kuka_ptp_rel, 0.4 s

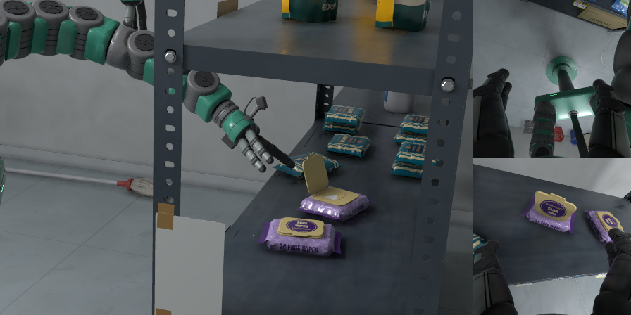R joints 21 6 -37 22 20 9 133, 750 -303 1025, 61 -59 -52, -52 -80 30, 126, tips 0 -90 136, 12 89 137, -12 89 137. L joints -24 3 2 15 -4 36 96, 474 62 1217, 0 0 -100, -27 -96 0, 126, tips 0 75 145, 12 -74 147, -12 -74 147. Camera 336 -1797 1553, 20 93 -32, 98 -20 4

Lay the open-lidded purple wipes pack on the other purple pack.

R: PTP_REL {A1 6.88, A2 2.20, A3 0.21, A4 -3.39, A5 -14.55, A6 2.45, A7 25.70}
